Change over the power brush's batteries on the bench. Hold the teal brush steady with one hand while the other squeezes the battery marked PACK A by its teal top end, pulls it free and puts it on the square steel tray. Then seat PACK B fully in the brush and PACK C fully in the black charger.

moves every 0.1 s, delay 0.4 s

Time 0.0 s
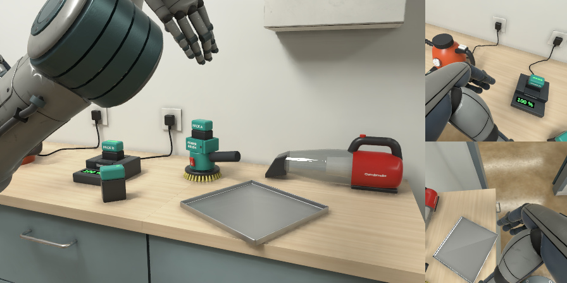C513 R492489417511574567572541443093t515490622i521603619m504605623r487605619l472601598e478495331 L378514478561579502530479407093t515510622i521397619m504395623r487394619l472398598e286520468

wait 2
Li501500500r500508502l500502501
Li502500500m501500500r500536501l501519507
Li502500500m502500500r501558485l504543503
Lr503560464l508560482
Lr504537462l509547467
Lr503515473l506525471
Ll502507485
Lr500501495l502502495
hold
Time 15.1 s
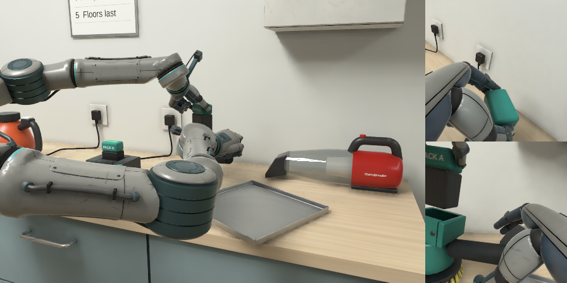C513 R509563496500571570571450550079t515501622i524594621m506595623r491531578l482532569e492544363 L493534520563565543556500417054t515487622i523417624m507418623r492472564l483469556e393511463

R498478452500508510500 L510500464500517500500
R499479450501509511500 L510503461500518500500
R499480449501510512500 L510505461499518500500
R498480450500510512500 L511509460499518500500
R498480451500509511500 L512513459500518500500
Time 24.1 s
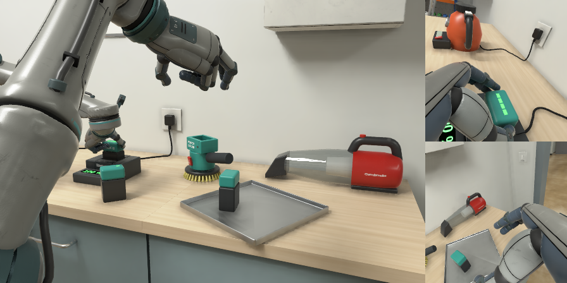C513 R495506398497568573600500504079t515501622i524595621m506595623r491531578l482532570e463533297 L423564524529565570593500462057t515488622i523415623m506416623r492468578l482467570e354503484

L500494500r500501496l501501496
L500487500t502469491r500501496l500501496
L500479500
L500474499r500501496l500500497
L499478499r500501496
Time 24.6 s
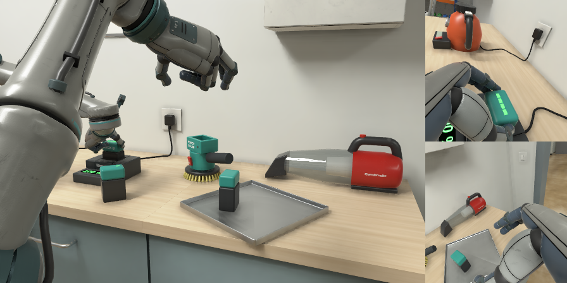C513 R496506398497568573600500504079t515501622i524595621m506595623r491531578l482532570e463533297 L423563524529565570593500462053t515486622i523418623m506418623r492470572l484469563e354503484

L500484499
L500491500r500500497l500499499
hold
hold
Lt503469491m499519495r499499498l501500500
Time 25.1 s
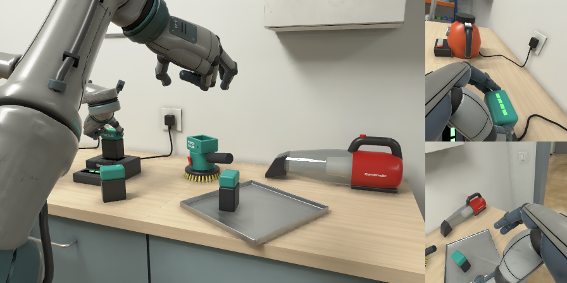C513 R495506397497568573600500504079t515501622i524595621m506595623r491531578l482532570e463533297 L423553524529565570593500462053t515486622i523418623m506418623r492472566l483470558e352498482

L501499499
L505495499500501500500
L511490499500503500500
L521483499500506500500
L529477499500508500500
L535474498500510499500
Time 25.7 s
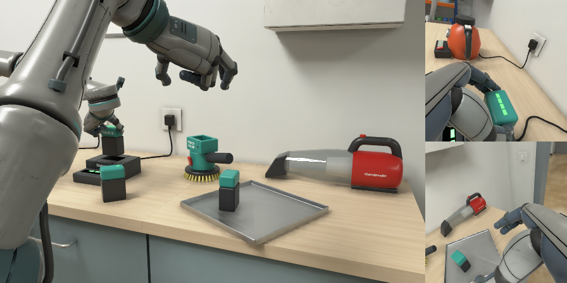C513 R495506398497568573600500504079t515501622i524595621m506595623r491531578l482532570e463533297 L423551524529565570593500462053t515486622i523418623m506418623r492471564l483469556e352497481

L539474498500511499500
L541476498501511500500
L543480498501511500500e523506494
L545484498500511499500
L546489499500511499500
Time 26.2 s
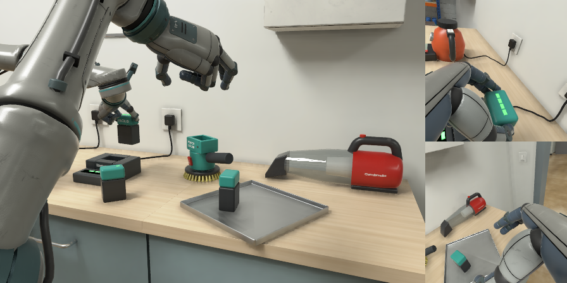C513 R495506398497568573600500504079t515501622i524595621m506595623r491531578l482532570e463533297 L438541523538566565586499450053t515486622i523418623m506418623r492471564l483469556e357495479

L547493498500511500500
L547495498500511500500
L548496498501511499500
L547498498501511499500
L544500499500511499500
